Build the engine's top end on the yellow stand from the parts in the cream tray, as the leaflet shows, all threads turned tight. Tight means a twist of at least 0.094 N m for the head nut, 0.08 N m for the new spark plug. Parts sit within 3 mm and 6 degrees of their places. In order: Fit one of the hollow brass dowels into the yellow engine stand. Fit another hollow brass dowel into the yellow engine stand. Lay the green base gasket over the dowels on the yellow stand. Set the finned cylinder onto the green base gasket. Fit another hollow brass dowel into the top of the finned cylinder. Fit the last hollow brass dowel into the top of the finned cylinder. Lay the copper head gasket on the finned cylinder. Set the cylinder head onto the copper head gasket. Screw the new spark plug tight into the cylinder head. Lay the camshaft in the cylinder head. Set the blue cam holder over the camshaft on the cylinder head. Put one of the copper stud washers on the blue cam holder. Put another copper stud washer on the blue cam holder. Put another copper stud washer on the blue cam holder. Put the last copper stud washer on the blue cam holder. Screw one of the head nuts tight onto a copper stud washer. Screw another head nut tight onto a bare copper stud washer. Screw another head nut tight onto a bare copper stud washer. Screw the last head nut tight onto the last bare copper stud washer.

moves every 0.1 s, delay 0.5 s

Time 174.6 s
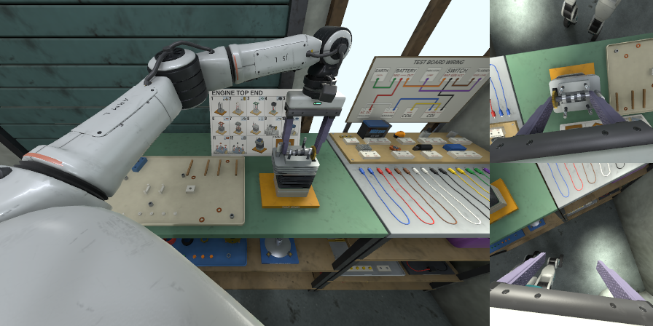C542 R610556259500600500583500444128e611495184 L543580353500600500400500499087e471523333 E534542

hold
hold
L500488500
L500475500
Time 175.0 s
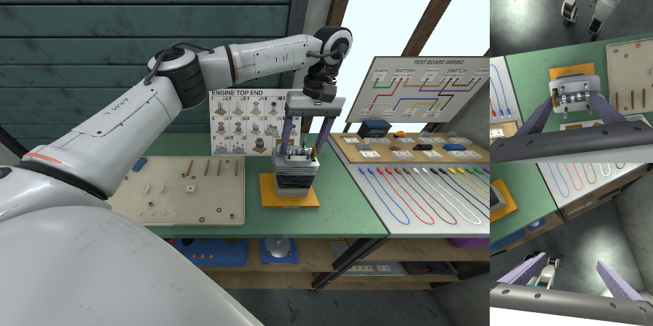C542 R610556259500600500583500444128e611495184 L543580352500600500400500500092e471523333 E534542

L499464500
L496461500500499500500
L487471502500493500500
L477487505500487500500
L469500507500484500500e469498508
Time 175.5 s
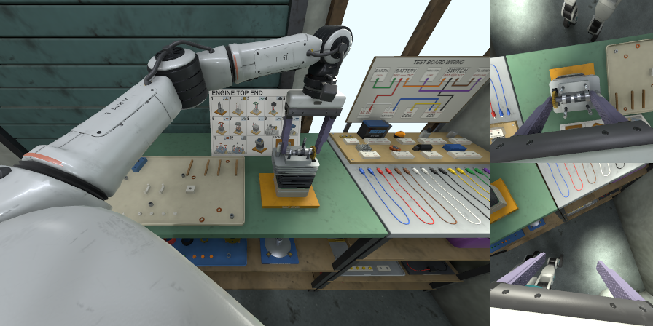C542 R610556259500600500583500444128e611495184 L543578352500600500400500499092e471522333 E534542

L465508507500482500500e464500508
L464511507499481500500
L464511508499481500500
L464512508500481501500
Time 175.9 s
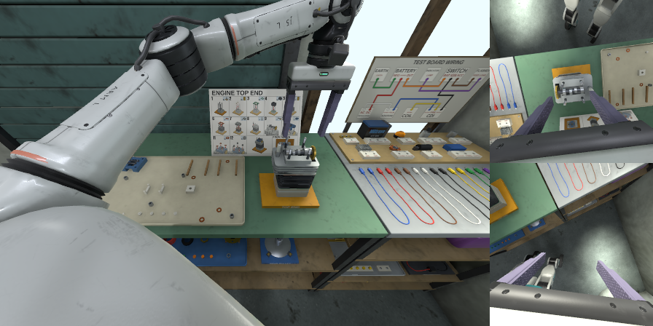C542 R610556259500600500583500444128e611495184 L540563353500600500400500495092e470515331 E534542

L464512507500481501500
L464511507499481500500
L464511507499481500500
L464511507500481501500
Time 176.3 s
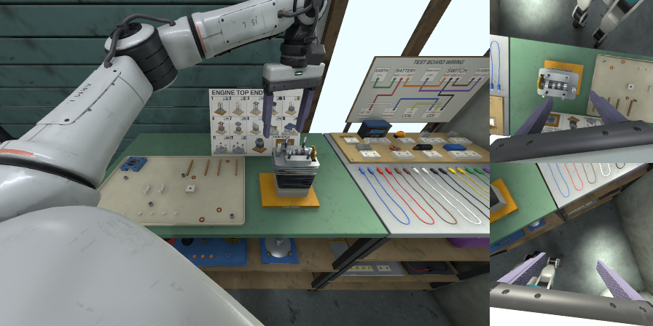C542 R610556259500600500583500444128e611495184 L526565356501600500405501468092e455515334 E534542

L465511507500482501500
L465511508500482500500
L464511508500481500500
L464511507499481501500
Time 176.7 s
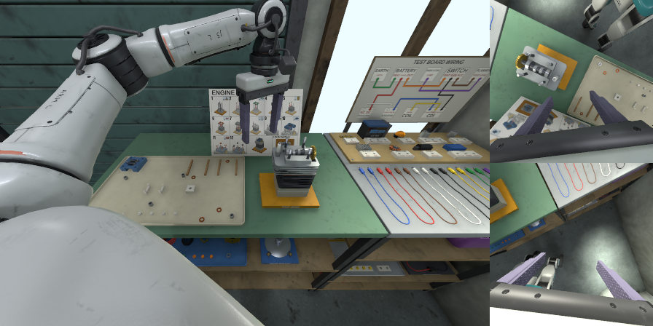C542 R610556259500600500583500444128e611495184 L510570359501600500418501442092e440519335 E534542

L464511507499481501500
L464511508500481500500e473505489
L464511507500482500500
L464510507500482500500
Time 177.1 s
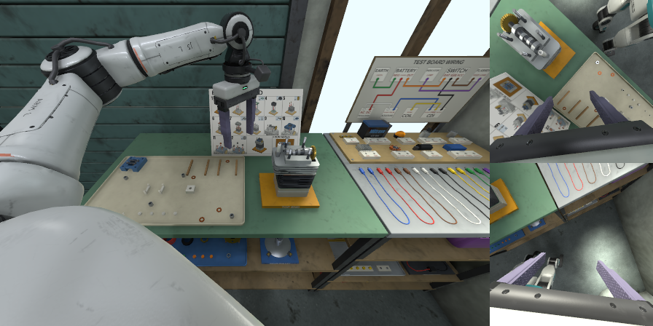C542 R610556259500600500583500444128e611495184 L494575362501600500438501421092e426523333 E534542

L464511507500481501500
L465511508500481501500
L465511508500481500500
L464511508500481500500
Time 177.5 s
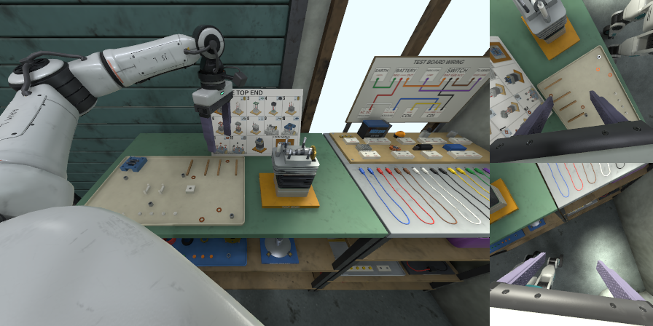C542 R610556259500600500583500444128e611495184 L478580366500600500464500407092e413526329 E534542

L464511507500481501500
L464511507500482501500
L464511507500482500500
L464511507500481500500
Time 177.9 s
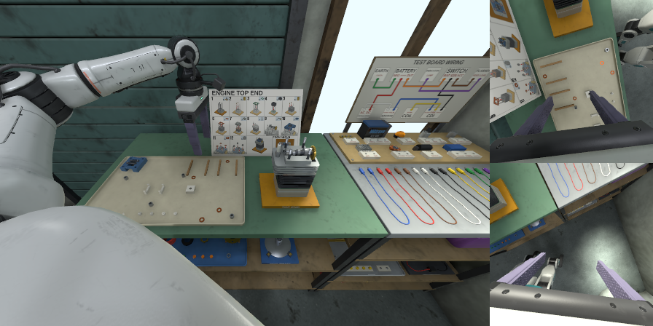C542 R610556259500600500583500444128e611495184 L462585369500600500492500400092e403530324 E534542

L464511508500481500500
L464511508500481500500
L465511508500481501500
L465511507501481501500
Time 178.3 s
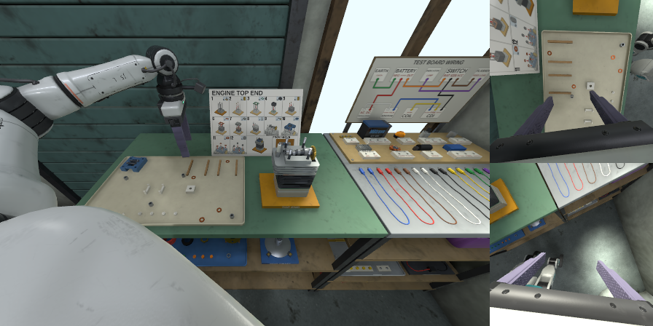C542 R610556259500600500583500444128e611495184 L446590372500600500521500402092e395534318 E534542

L464511507501482501500
L464511507500482500500
L464511508500481500500
L464511508500481500500
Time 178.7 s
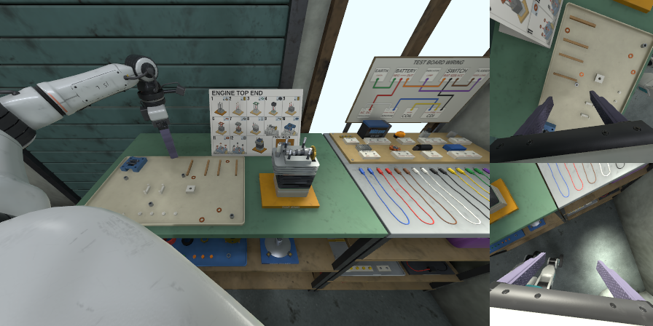C542 R610556259500600500583500444128e611495184 L430595375501600499548499412092e390537313 E534542

L464511508500481501500
L465511507500481501500
L465511507501481501500
L464511507501482501500
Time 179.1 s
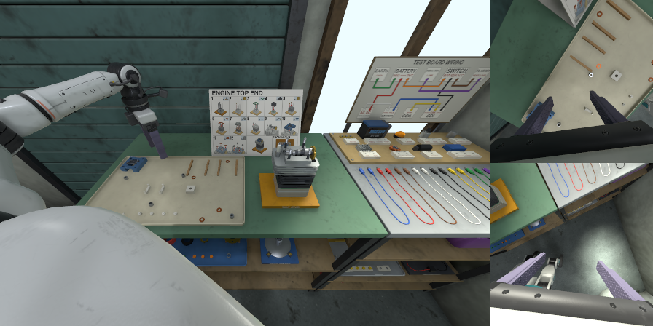C542 R610556259500600500583500444128e611495184 L416599378500600500568500427092e387538309 E534542

L465511508501482500500
L468511507500481500500
L471512506500482501500
L479515505500489501500
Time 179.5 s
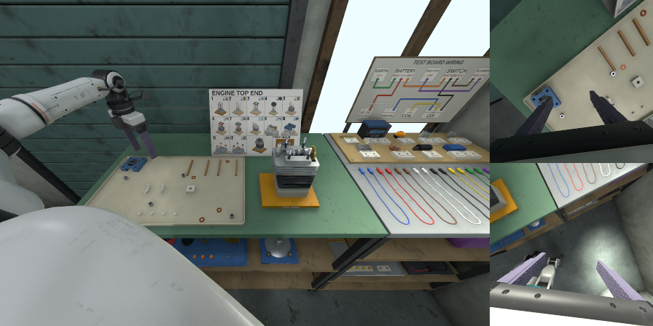C542 R610556259500600500583500444128e611495184 L398605382500600499589499454092e386539308 E534542

L487516503501496501500
L494510502501499501500
L497503500
hold
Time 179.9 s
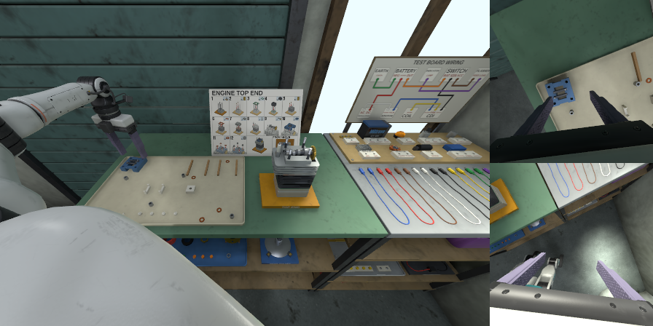C542 R610556259500600500583500444128e611495184 L383610385501600500598499481092e388539310 E534542

hold
hold
L501509501500500499500
L501517502
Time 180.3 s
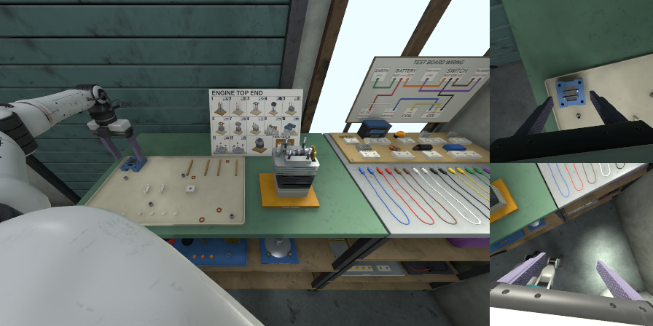C542 R610556259500600500583500444128e611495184 L376616386500600500600500492092e390540313 E534542

L501517501
L500512501
L500506500
hold
hold
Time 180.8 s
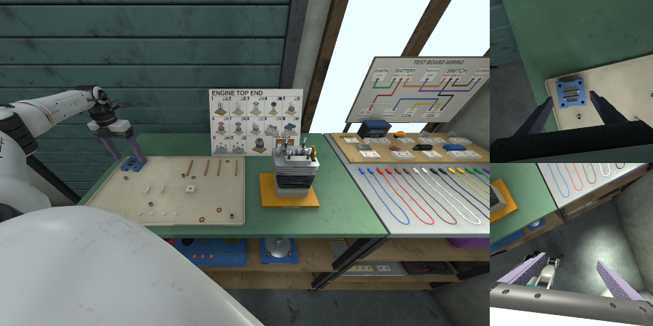C542 R610556259500600500583500444128e611495184 L376616386500600500600500492092e390540313 E534542

L500500500500500500460
L500500500500500500460
L500500500500500500460
hold
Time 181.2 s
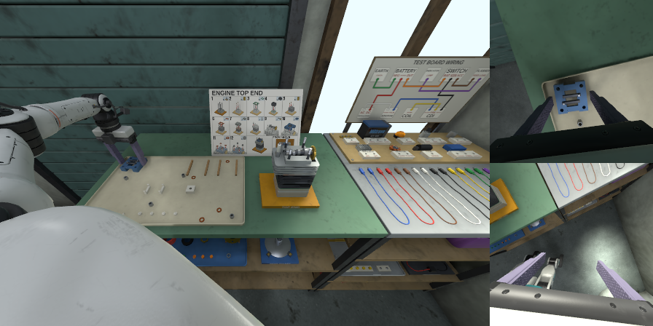C542 R610556259500600500583500444128e611495184 L377623387500600500600500492092e392541314 E534542

hold
L500500500500500500460
L500500500500500500490
L500500500500500500490
L500500500500500500490
hold
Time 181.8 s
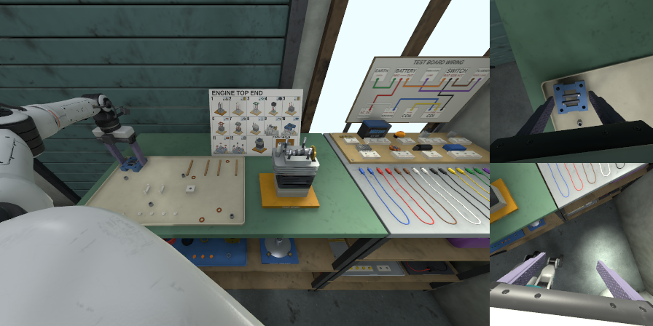C542 R610556259500600500583500444128e611495184 L377623387500600500600500492076e391541314 E534542

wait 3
L500488500
L501475500500501500500
L509466498500503500500
L520464496500505500500
L533470493500508500500
L544478491500511499500
L550482490500513499500
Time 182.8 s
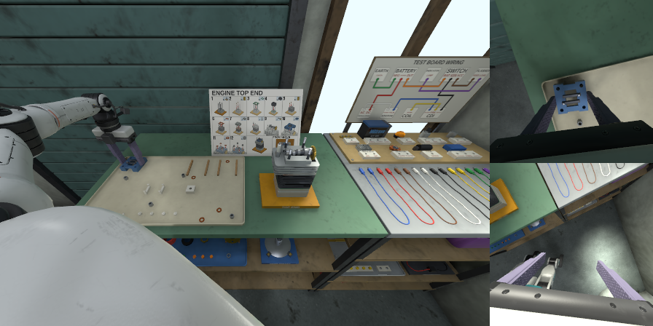C542 R610556259500600500583500444128e611495184 L377621387500600500600500492076e391541314 E534542

L551483489499513500500
L552483488499513500500
L552483489499514499500
L551483489499514499500
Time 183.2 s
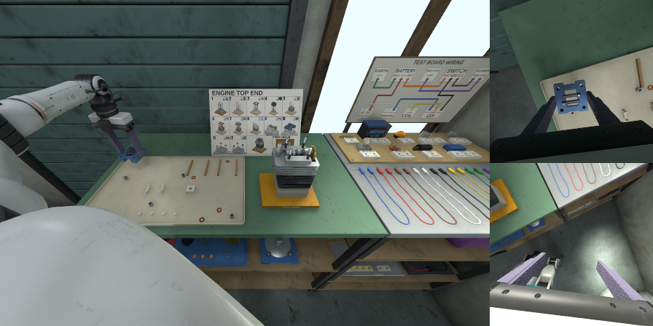C542 R610556259500600500583500444128e611495184 L385607385500600500599500484076e387539310 E534542

L551483489500513499500
L552483490500513499500
L551483490499513499500
L551483489500513499500e517492516
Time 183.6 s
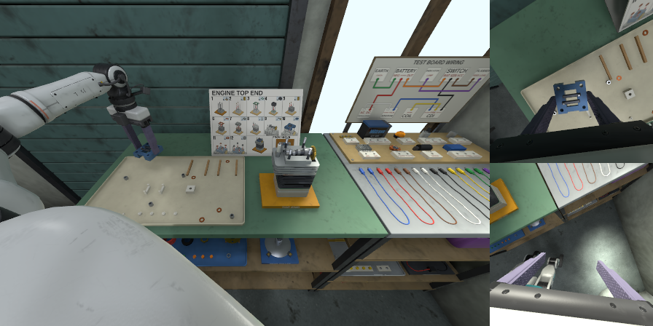C542 R610556259500600500583500444128e611495184 L407599380499600500594501465076e386539308 E534542

L550484489500513500500e519490517
L550483489500513500500e521491518
L551483489500513500500e525490519
L551483489500513500500
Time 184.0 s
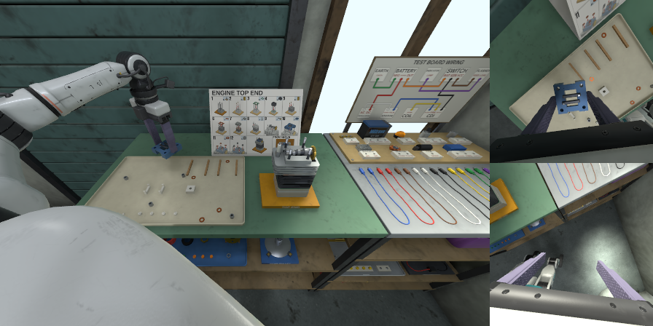C542 R610556259500600500583500444128e611495184 L429592376500600500584500446076e390537313 E534542

L550483490500513499500
L550483490499513499500
L550483489500513500500
L551483489500513500500
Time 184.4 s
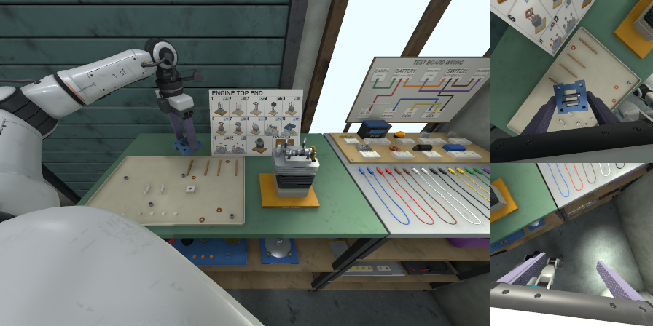C542 R610556259500600500583500444128e611495184 L452585371500600500572500430076e398534321 E534542

L550483489500513499500
L550483490500513499500
L550483490500514499500e542485507
L551483489500514500500e544482503
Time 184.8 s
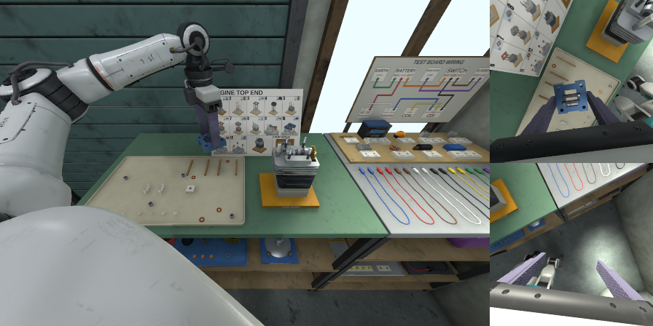C542 R610556259500600500583500444128e611495184 L474577366500600500556500417076e412529329 E534542

L551484489501514500500e544480499
L551486489501514499500e545482496
L551488489500513499500
L549492490500512500500
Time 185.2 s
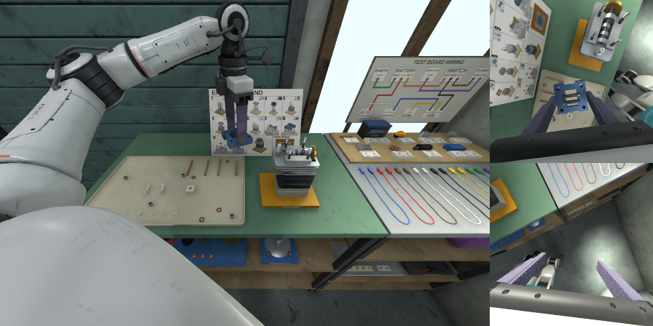C542 R610556259500600500583500444128e611495184 L496570362500600500539500408076e430524335 E534542

L546498491501511499500
L533506493501507499500
L519510496500504499500
L507507499
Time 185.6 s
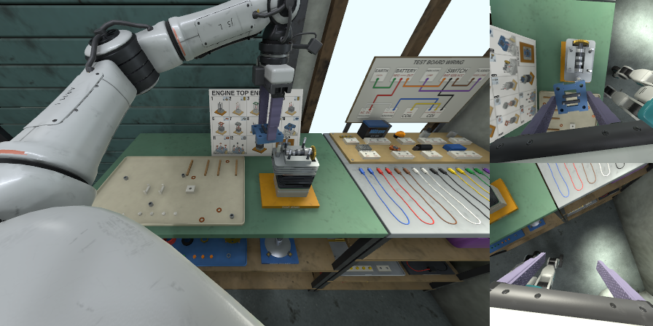C542 R610556259500600500583500444128e611495184 L519564357500600500518500402076e450516335 E534542

L502502500500500500500
hold
hold
hold
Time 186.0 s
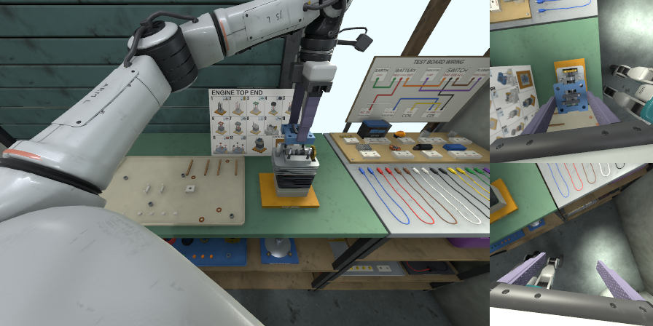C542 R610556259500600500583500444128e610495184 L538563353500600500502500400076e468515331 E534542

hold
hold
L499503499
L498507499
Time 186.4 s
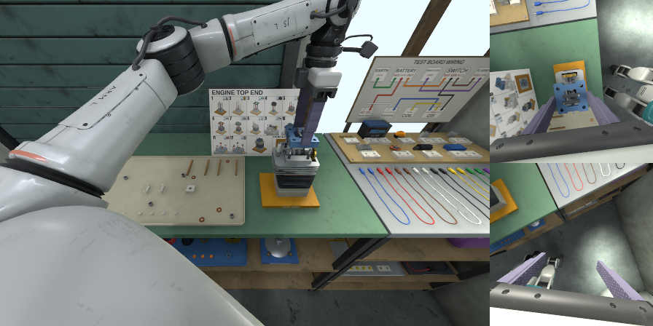C542 R610556259500600500583500444128e611495184 L540565352500600500501500400076e471516331 E534542

L499508500
L500506500
L500503500
hold
hold
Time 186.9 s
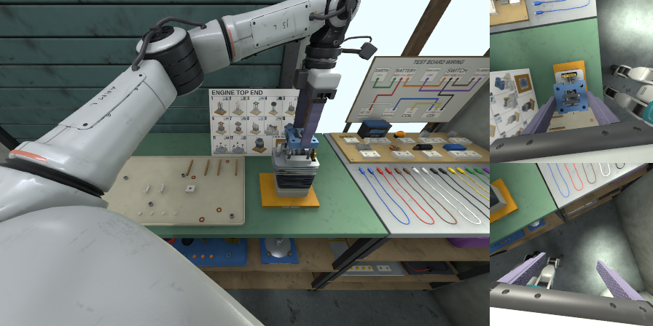C542 R610556259500600500583500444128e611495184 L540566352500600500501500400076e470516331 E534542

L500510500
L500519500
L500520500
L500514500
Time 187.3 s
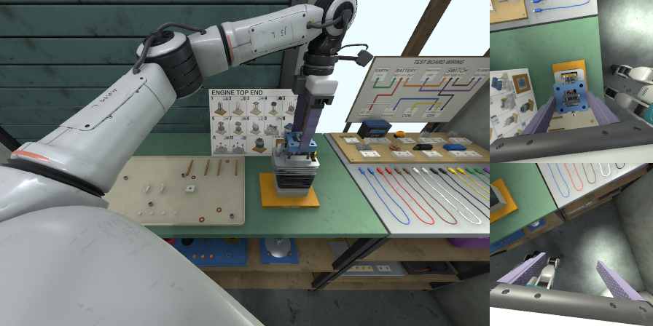C542 R610556259500600500583500444128e611495184 L540568352500600500501500400076e469517332 E534542

L500507499
hold
hold
L500502500501500500512
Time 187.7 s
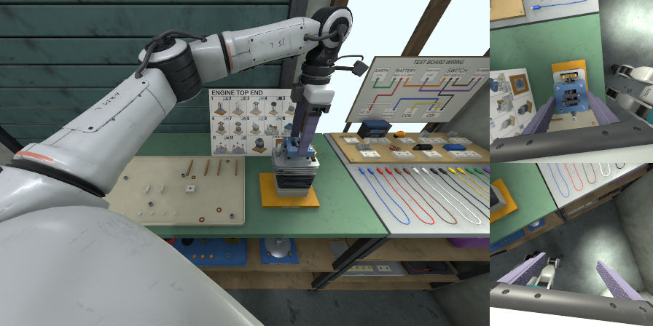C542 R610556259500600500583500444128e611495184 L540573352500600500501500400076e469519333 E534542

hold
L500502500500500500500
hold
hold
hold
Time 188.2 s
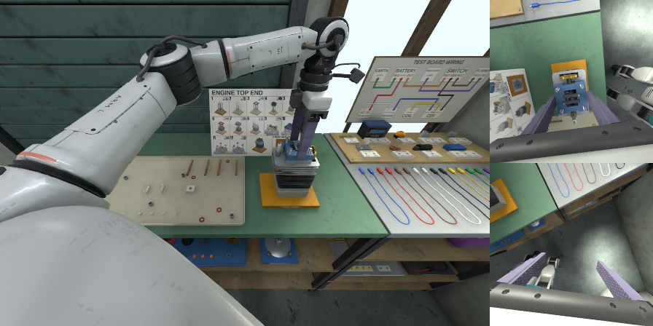C542 R610556259500600500583500444128e611495184 L540576352500600500501500400076e468521334 E534542

hold
L500488500
L498476499500500500460
L487471495500498500460
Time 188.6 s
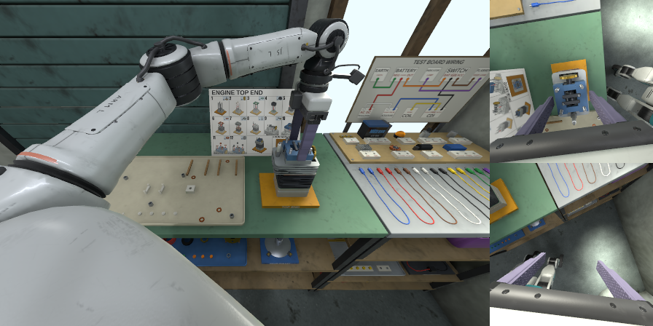C542 R610556259500600500583500444128e611495184 L540577352500600500501500400088e468521334 E534542

L474475491500495500460
L460485487500493500500
L452497484499492501460
L450508483499492501467e449504504
L452516483499491500500e449507501
